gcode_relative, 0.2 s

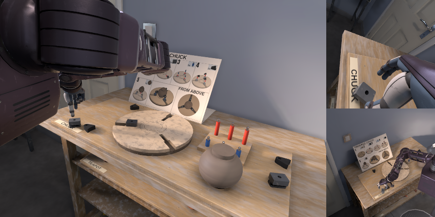R 412 131 923, 1 0 -100, 86 51 1, 53, tips 13 6 104, 20 72 105, 5 72 105, -8 34 56, -18 33 50. Base. Camera -180 -327 1239, 90 18 -40, 21 -98 5

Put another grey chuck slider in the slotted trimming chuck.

G91 G1 X0.0 Y-0.2 Z-6.0 A0.0 B0.0 C0.0 S50.6
M100 (thumb) 0.0 3.0 0.0
M100 (index) 0.0 -3.3 0.0
M100 (middle) -0.2 -3.0 0.1
